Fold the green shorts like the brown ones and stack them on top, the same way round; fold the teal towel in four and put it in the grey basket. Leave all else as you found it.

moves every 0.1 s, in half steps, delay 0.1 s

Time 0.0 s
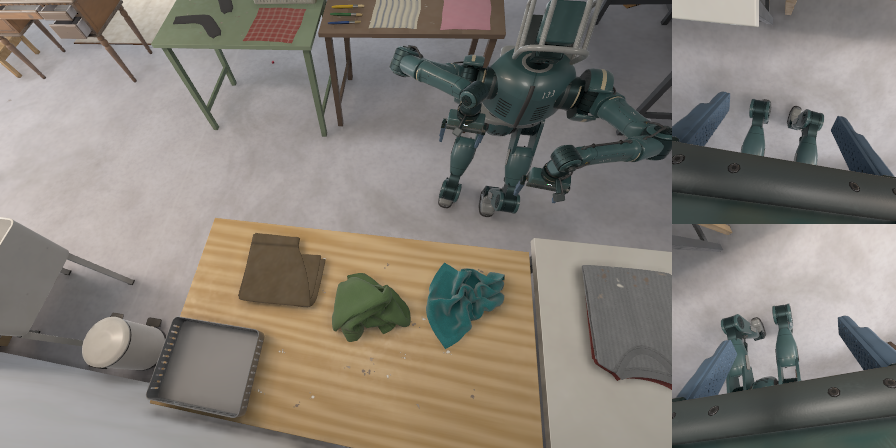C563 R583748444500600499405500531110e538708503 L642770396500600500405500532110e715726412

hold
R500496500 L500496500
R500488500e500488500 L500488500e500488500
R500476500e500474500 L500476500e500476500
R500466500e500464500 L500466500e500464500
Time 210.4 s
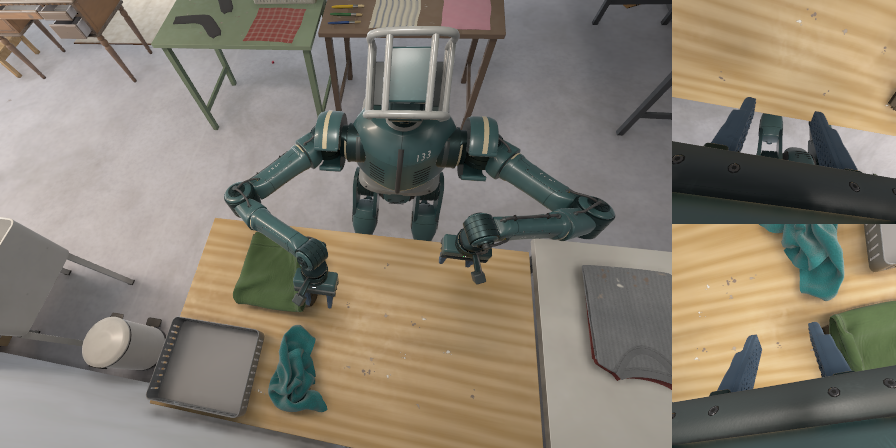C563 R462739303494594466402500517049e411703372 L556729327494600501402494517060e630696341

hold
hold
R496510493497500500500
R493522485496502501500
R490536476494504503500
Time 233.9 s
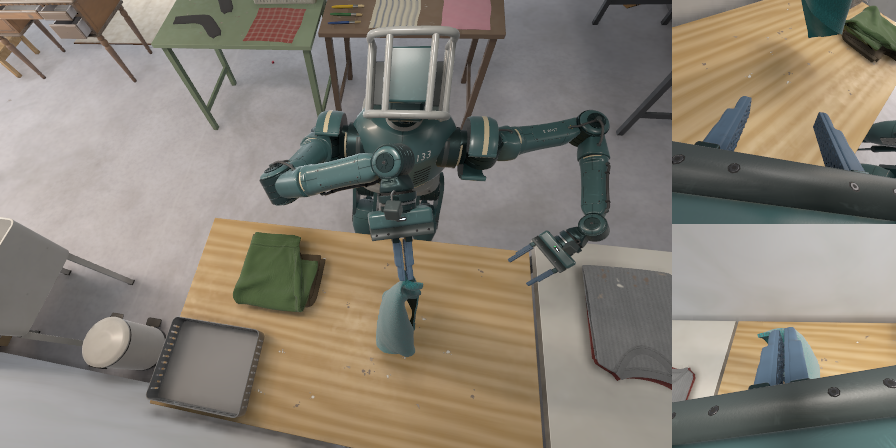C563 R516656296507557418400500491004e450665358 L605749323423553464457500591069e660710417

hold
hold
hold
hold
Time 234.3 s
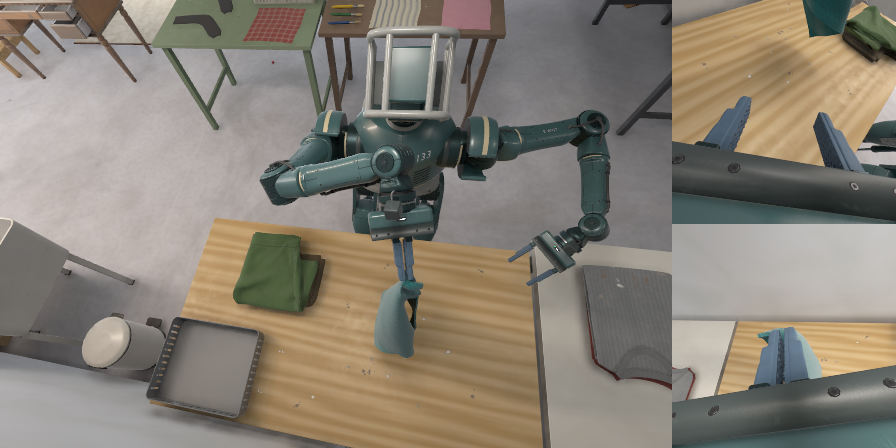C563 R516656296507557418400500491004e450665358 L605749323423553464457500591069e660710417

hold
hold
hold
hold
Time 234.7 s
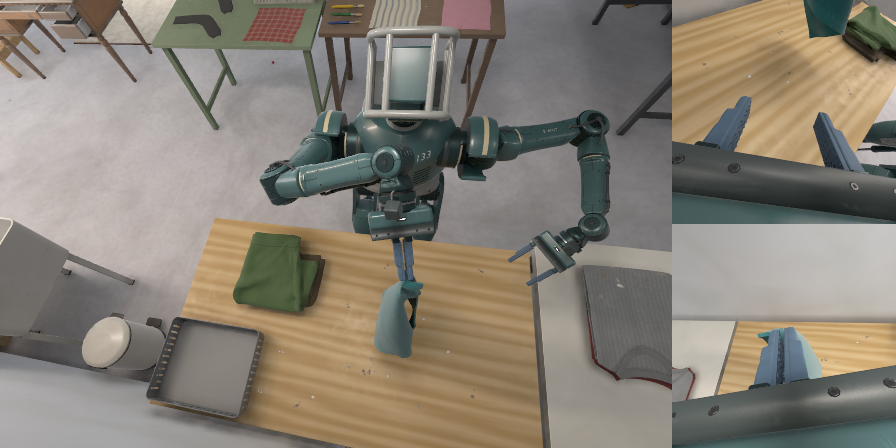C563 R516656296507557418400500491004e450665358 L605749323423553464457500591069e660710417

hold
hold
hold
hold
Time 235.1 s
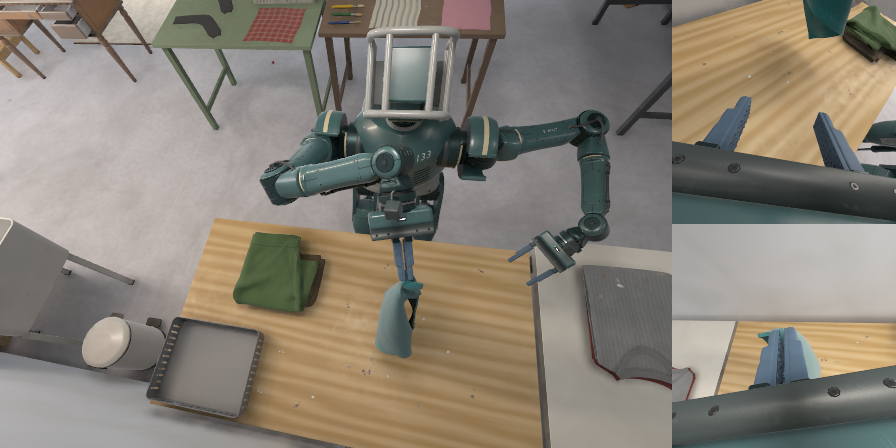C563 R516656296507557418400500491004e450665358 L605749323423553464457500591069e660710417

hold
hold
hold
hold
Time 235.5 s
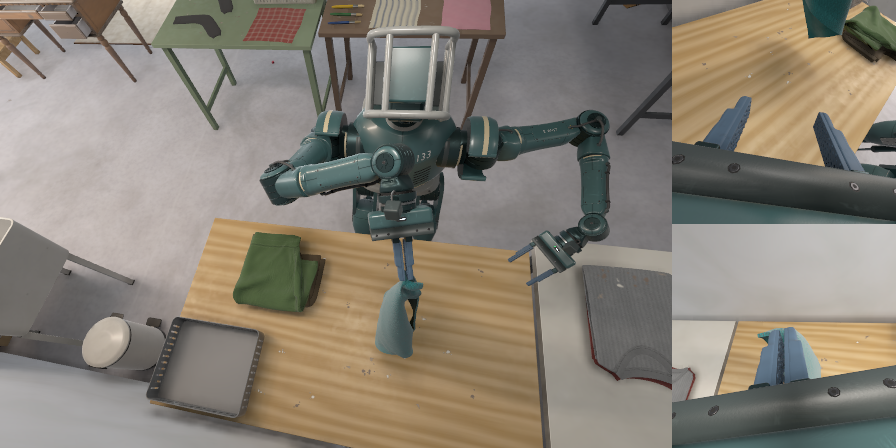C563 R516656296507557418400500491004e450665358 L605749323423553464457500591069e660710417

hold
hold
hold
hold
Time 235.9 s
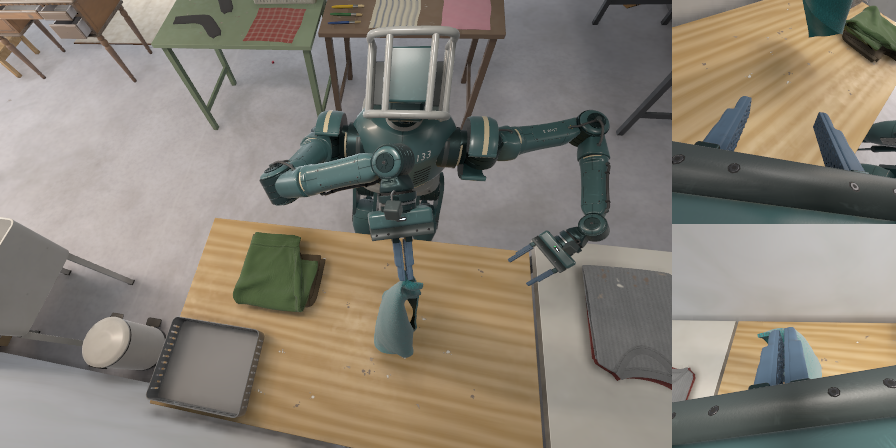C563 R516656296507557418400500491004e450665358 L605749323423553464457500591069e660710417

hold
hold
hold
hold
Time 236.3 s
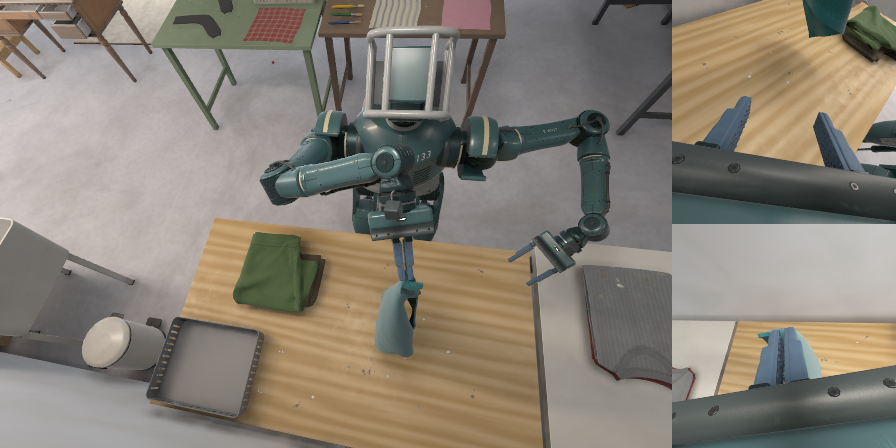C563 R516656296507557418400500491004e450665358 L605749323423553464457500591069e660710417

hold
hold
hold
hold
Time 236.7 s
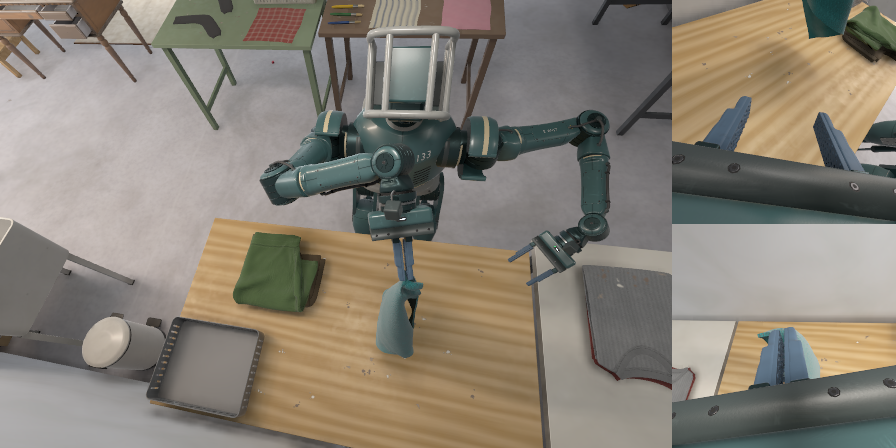C563 R516656296507557418400500491004e450665358 L605749323423553464457500591069e660710417

hold
hold
hold
hold
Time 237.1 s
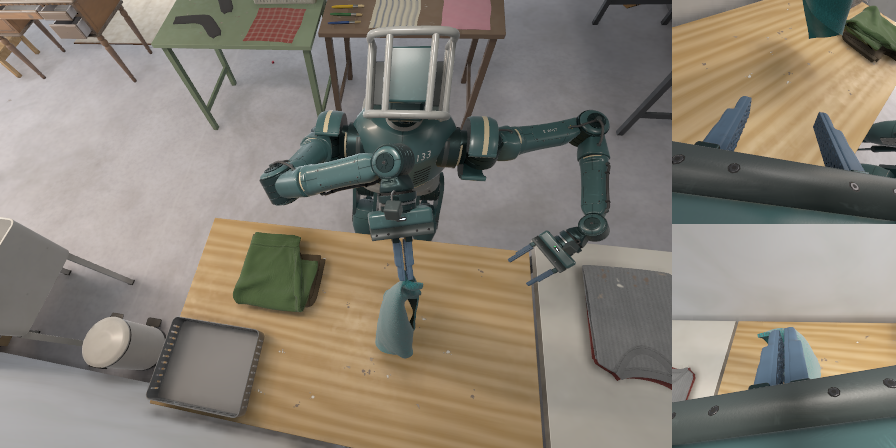C563 R516656296507557418400500491004e450665358 L605749323423553464457500591069e660710417

hold
R500498503500496500500
R503498506500492500500
R503498508500488500500
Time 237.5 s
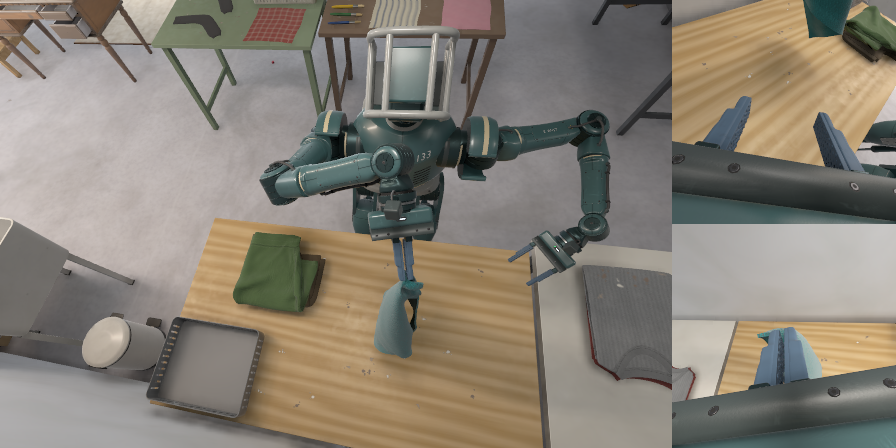C563 R516656296508558419400500490004e450665358 L605749323423553464457500591069e660710417

R502496510500486500500
R500496511501482501500
R502496513501480501500
R503496514501480501500
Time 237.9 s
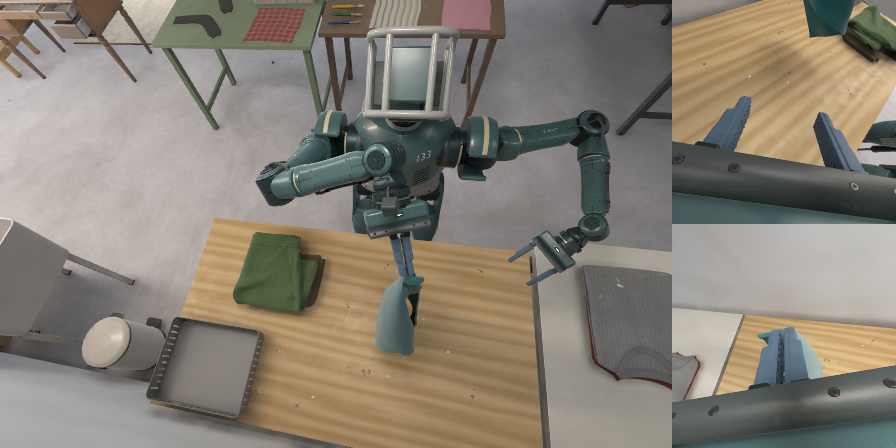C563 R517656298516558420402499480004e447666358 L605749323423553464457500591069e660710417

R503496514503480500500
R503496514501478499500
R502496513500478500500e487518496
R500496514501480501500
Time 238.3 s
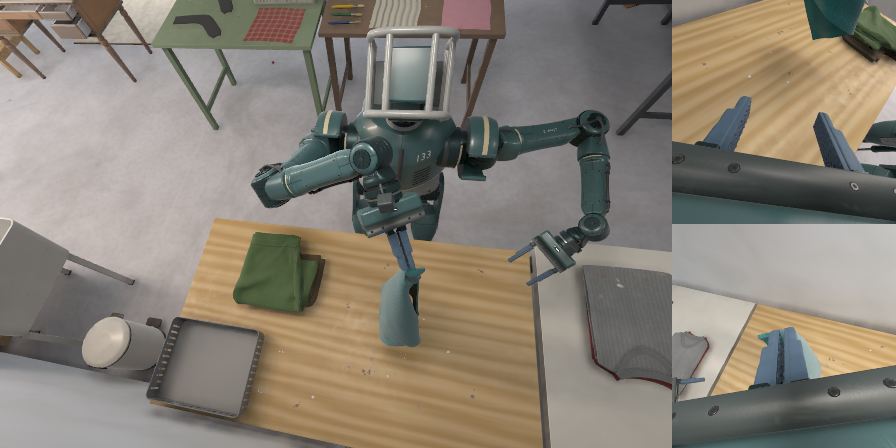C563 R517655301528559424406500465004e444668358 L605749323423553464457500591069e660710417

R503496514501480501500
R503496514501480501500
R503496514500480500500
R502496513500480500500
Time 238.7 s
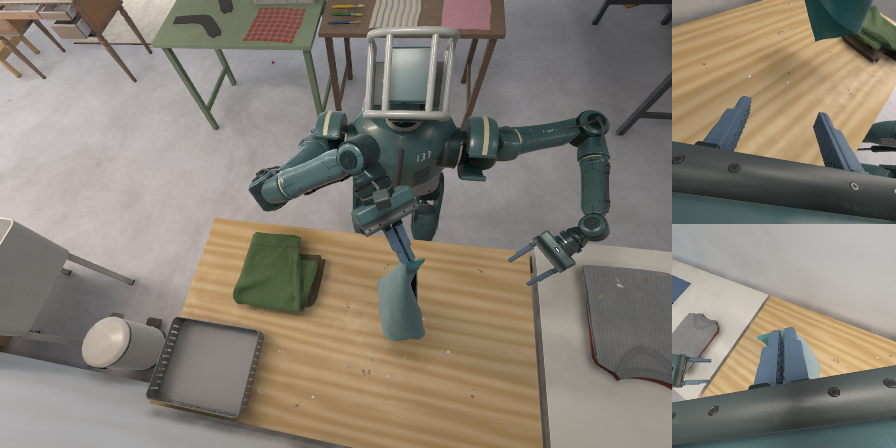C563 R518654304539560430413499451004e441671358 L605749323423553464457500591069e660710417

R502494513501480501500
R503496514503480500500
R503496514503480500500
R502496513501480501500
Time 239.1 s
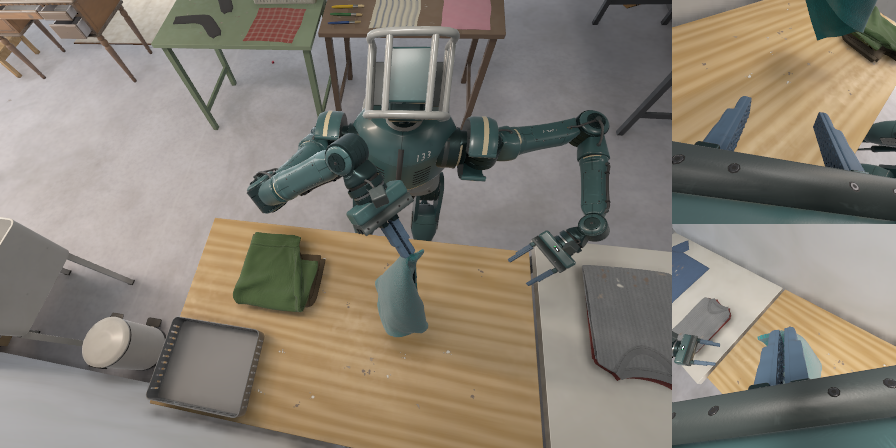C563 R518653307549560437421499438004e440673358 L605749323423553464457500591069e660710417

R503496514500480500500
R503496514500480500500
R503496514501480501500
R502496513501480501500
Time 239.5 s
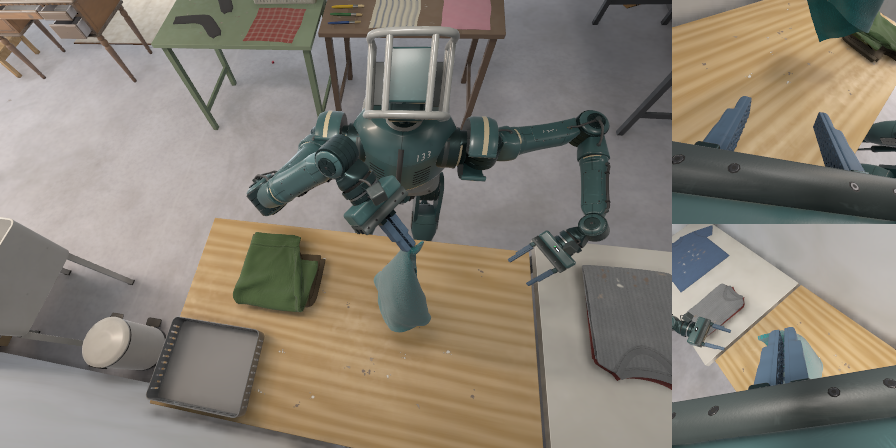C563 R519652310557561444430500428004e439675357 L605749323423553464457500590069e660710417

R503496511500482500500
R503498508500488500500
R501498507500492500500
hold
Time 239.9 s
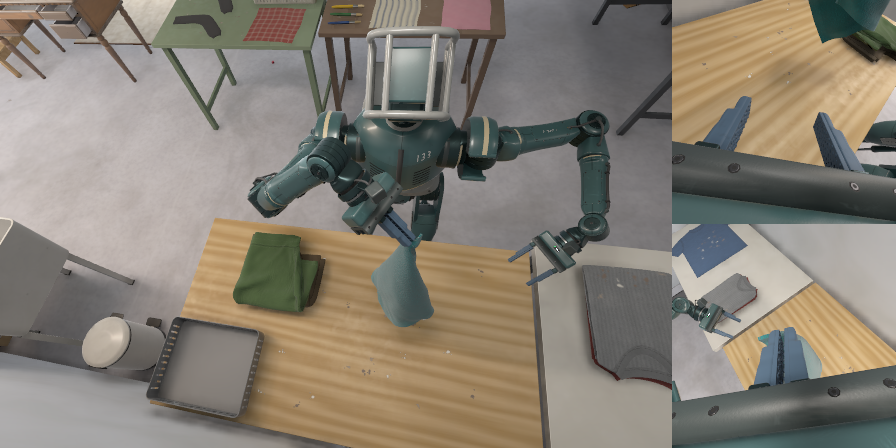C563 R519651313564561453441500419004e439676356 L605749323423553464457500591069e660710417

R500500500500498500500
hold
hold
hold
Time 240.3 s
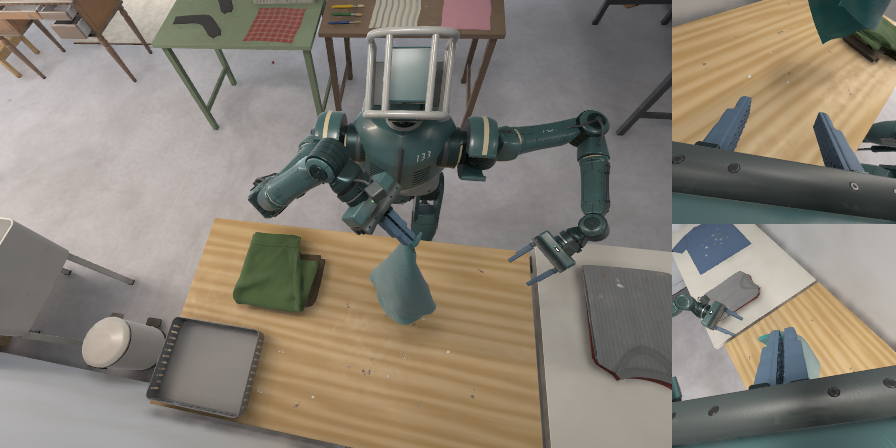C563 R519651313565561455443500418004e439676356 L605749323423553464457500591069e660710417

hold
hold
hold
hold
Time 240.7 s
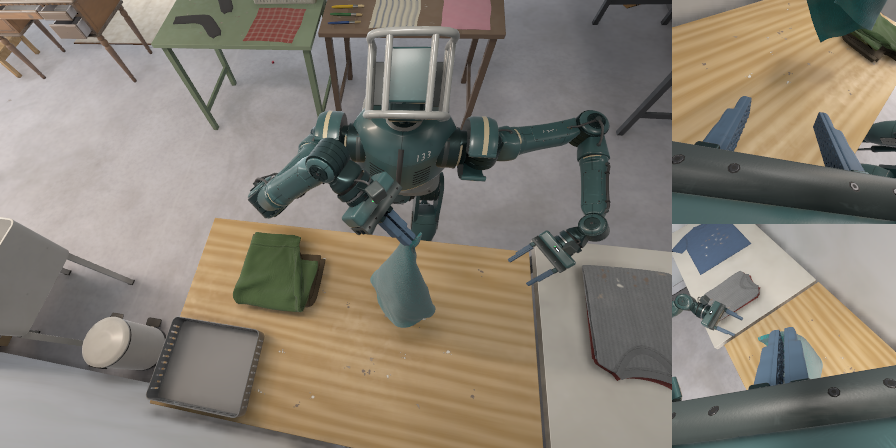C563 R519651313565561455443500418004e439676356 L605749323423553464457500591069e660710417

hold
hold
hold
hold
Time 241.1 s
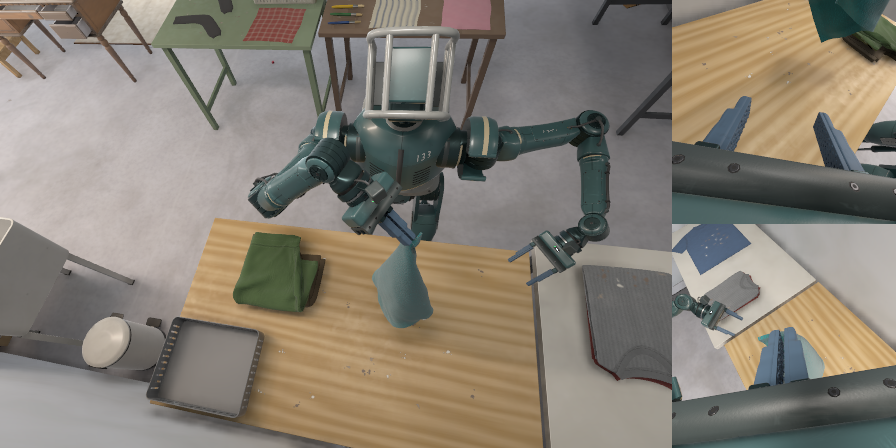C563 R519651313565561455443500418004e439676356 L605749323423553464457500591069e660710417

hold
hold
hold
hold
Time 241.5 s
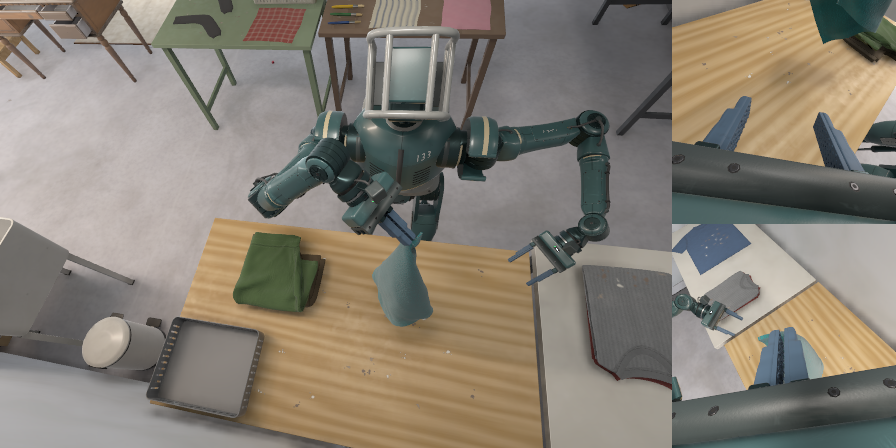C563 R519651313565561454443500418004e439676356 L605749323423553464457500591069e660710417

hold
hold
hold
hold
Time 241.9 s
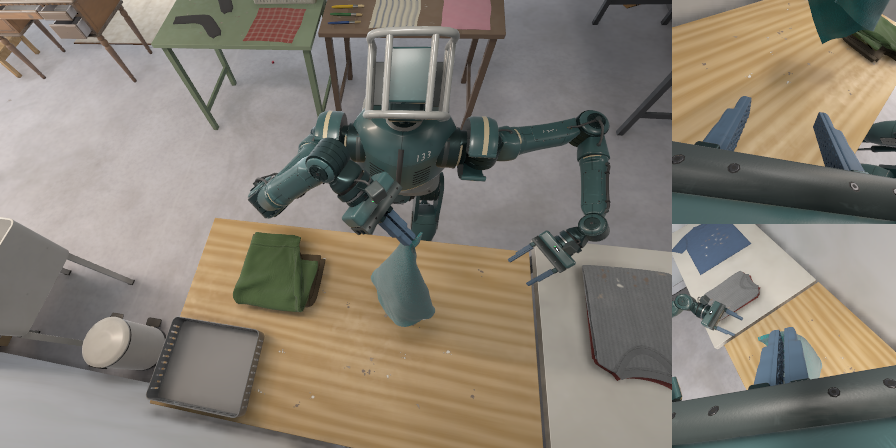C563 R519651313565561454443500418004e439676356 L605749323423553464457500591069e660710417

hold
hold
hold
hold
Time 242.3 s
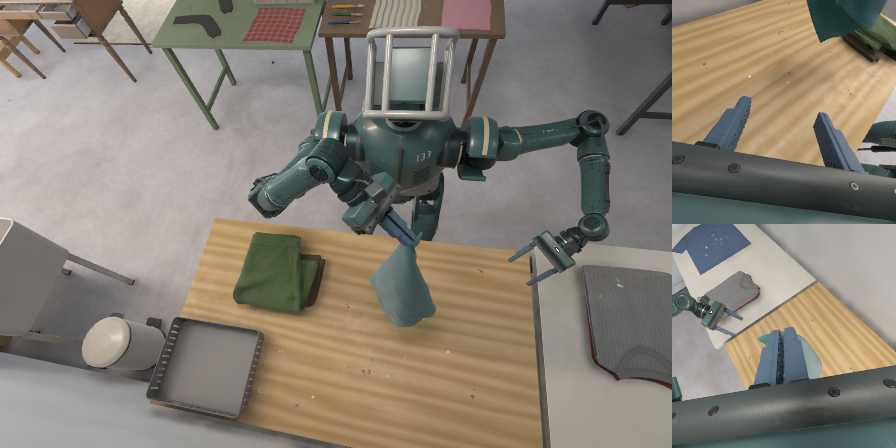C563 R519651313565561454443500418004e439676356 L605749323423553464457500591069e660710417

hold
hold
hold
hold
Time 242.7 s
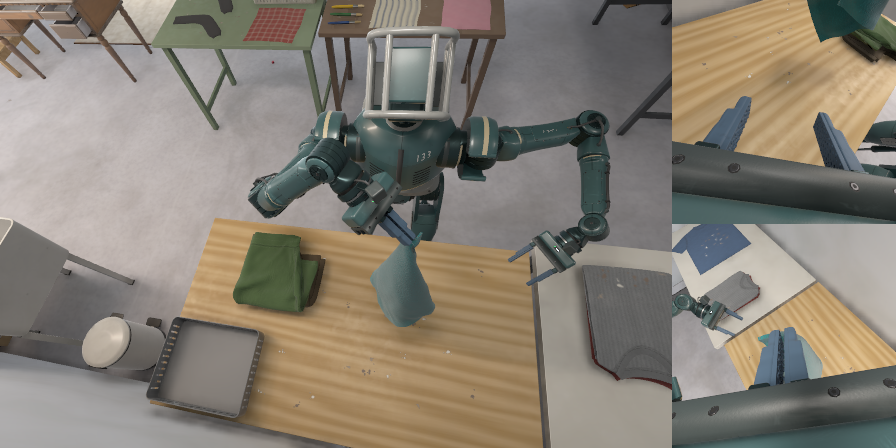C563 R519651313565561454443500418004e439676356 L605749323423553464457500591069e660710417

hold
hold
hold
hold
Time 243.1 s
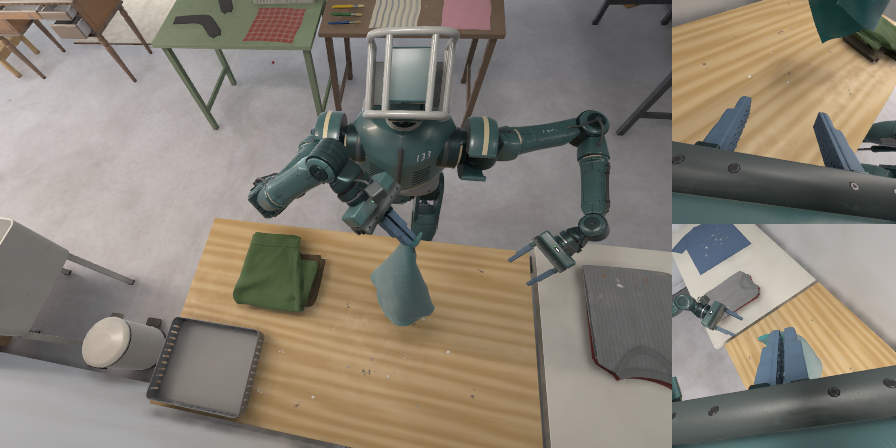C563 R519651313565561454443500418004e439676356 L605749323423553464457500591069e660710417

hold
hold
hold
hold
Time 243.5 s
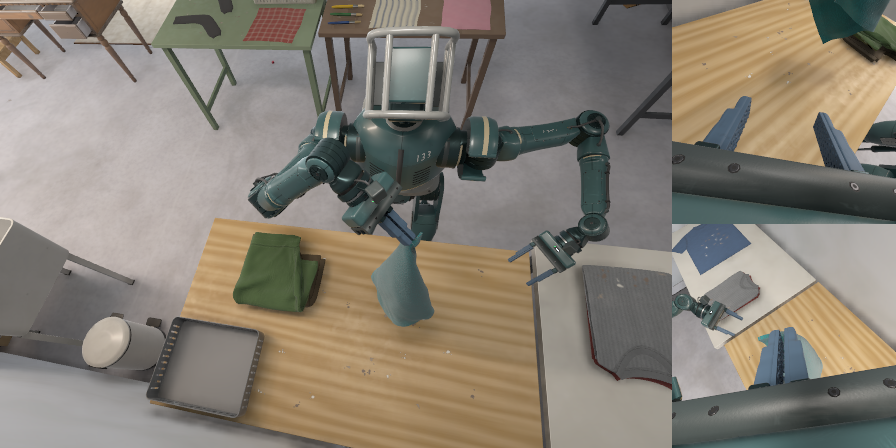C563 R519651313565561454443500418004e439676356 L605749323423553464457500591069e660710417

hold
hold
hold
hold
hold
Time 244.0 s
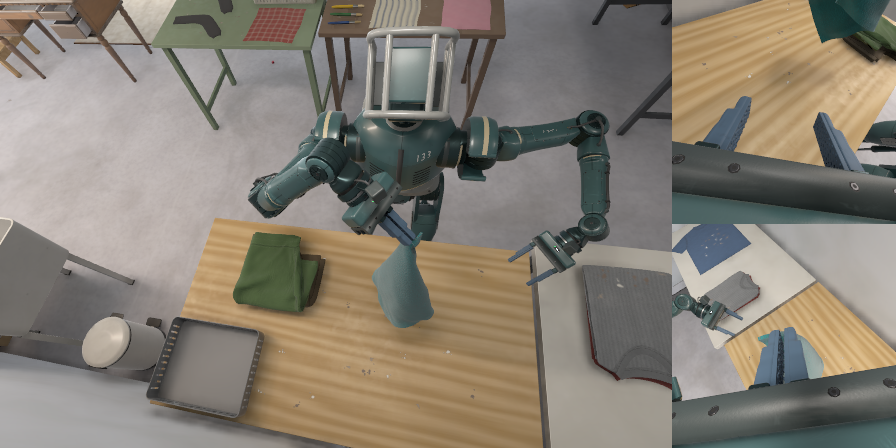C563 R519651313565561454443500418004e439676356 L605749323423553464457500591069e660710417

hold
hold
hold
hold
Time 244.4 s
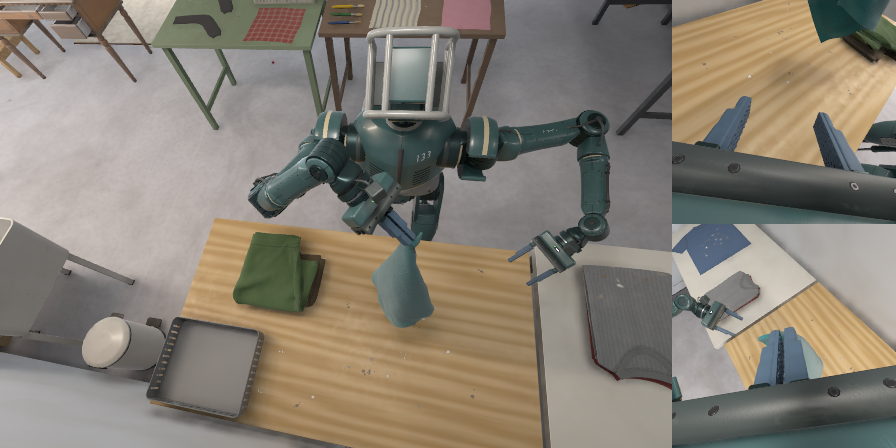C563 R519651313565561454443500418004e439676356 L605749323423553464457500591069e660710417

hold
hold
hold
hold
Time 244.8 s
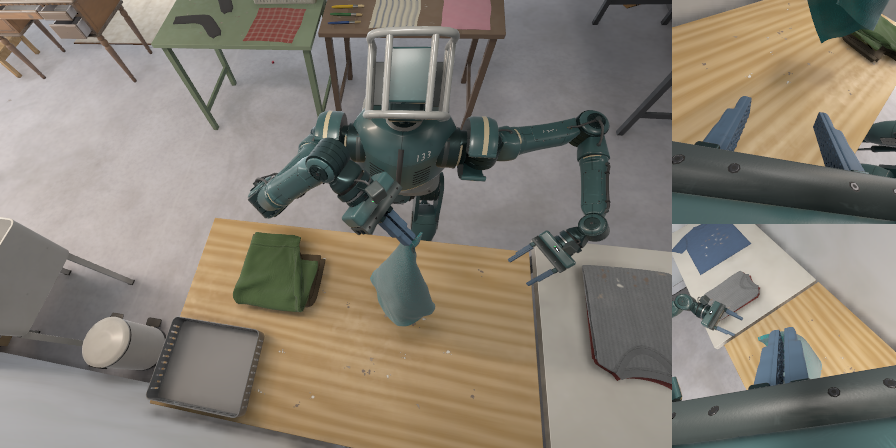C563 R519651313565561454443500418004e439676356 L605749323423553464457500591069e660710417

hold
hold
hold
hold
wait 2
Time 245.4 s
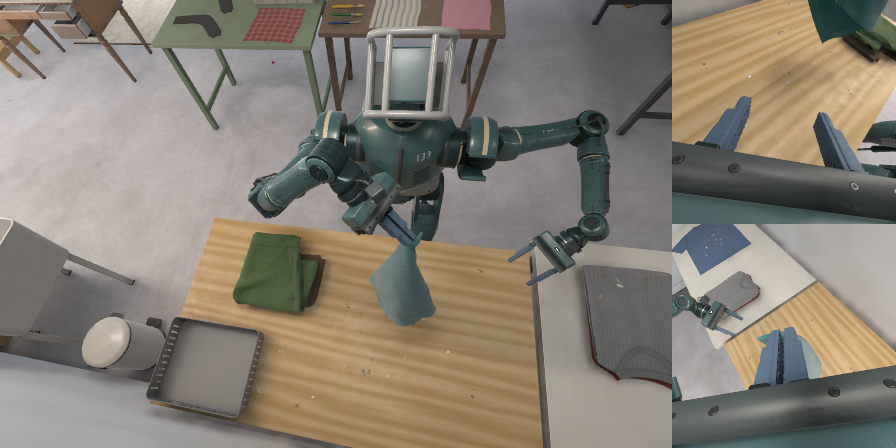C563 R519651313565561454443500418004e439676356 L605749323423553464457500591069e660710417

hold
hold
hold
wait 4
L490500496500504503500
